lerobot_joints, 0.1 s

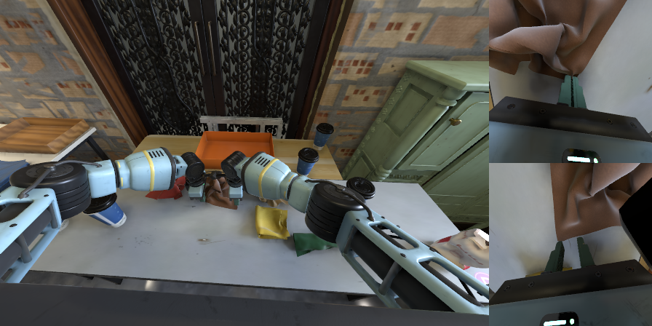R joints 85 -9 -86 44 68 -79 -40, 536 57 37, 0 0 -100, 100 7 0, 26. L joints 94 30 -104 74 82 -66 -38, 542 207 20, 0 0 -100, -100 -8 0, 2. Torso joints 461. Base. Head 3 45. Camera 161 4 630, 71 4 -71, 5 -100 0
{"right_j1.pos": 85.4, "right_j2.pos": -8.9, "right_j3.pos": -85.7, "right_j4.pos": 44.3, "right_j5.pos": 67.5, "right_j6.pos": -78.5, "right_j7.pos": -39.8, "right_grip.pos": 24, "left_j1.pos": 93.7, "left_j2.pos": 30.1, "left_j3.pos": -103.7, "left_j4.pos": 74.4, "left_j5.pos": 81.6, "left_j6.pos": -65.5, "left_j7.pos": -37.8, "left_grip.pos": 2, "t1.pos": 460.6, "forward.pos": 0.0, "left.pos": 0.0, "turn_left.pos": 0.0, "pan.pos": 3.1, "tilt.pos": 45.0}

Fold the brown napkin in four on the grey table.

{"right_j1.pos": 85.1, "right_j2.pos": -6.3, "right_j3.pos": -85.5, "right_j4.pos": 47.7, "right_j5.pos": 67.3, "right_j6.pos": -79.0, "right_j7.pos": -39.1, "right_grip.pos": 24, "left_j1.pos": 93.5, "left_j2.pos": 28.8, "left_j3.pos": -103.4, "left_j4.pos": 74.0, "left_j5.pos": 81.4, "left_j6.pos": -65.8, "left_j7.pos": -36.8, "left_grip.pos": 3, "t1.pos": 460.5, "forward.pos": 0.0, "left.pos": 10.3, "turn_left.pos": 0.0, "pan.pos": 3.1, "tilt.pos": 45.0}
